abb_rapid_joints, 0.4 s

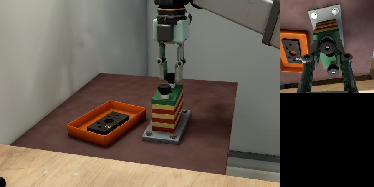R joints 35 102 162 162 0 -102 -117, 676 -441 123, 0 0 -100, -99 14 0, 25. Torso joints 513. Base. Camera 490 371 399, 29 -89 -36, -95 -30 -3
MoveAbsJ [35.2,102.4,161.6,161.6,0.1,-102.3,-117.0], vmax, fine, tool0;
g_MoveTo 25.5;
Set_torso [513.2];
Set_base [0.0,0.0,0.0];

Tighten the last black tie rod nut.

MoveAbsJ [35.1,102.4,161.7,161.7,0.0,-102.3,-55.4], vmax, fine, tool0;
g_MoveTo 17.7;
Set_base [0.0,0.1,0.0];
